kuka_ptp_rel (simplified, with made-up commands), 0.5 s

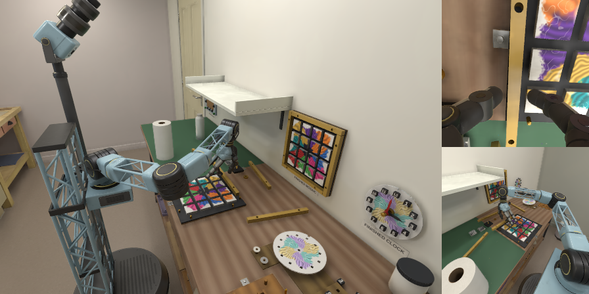R joints 62 81 101 102 -75 97 -140, 687 -123 1049, -3 8 -100, -100 -4 3, 32, tips 0 -29 176, 30 125 157, 0 26 178, -30 125 157. Torso joints 526. Base. Camera 213 -1168 1734, 35 84 -42, 92 -39 1

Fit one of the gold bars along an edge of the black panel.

PTP_REL {A1 -0.03, A2 0.33, A3 -0.44, A4 0.05, A5 -0.10, A6 -0.43, A7 -0.02}
GRIP(32.0)
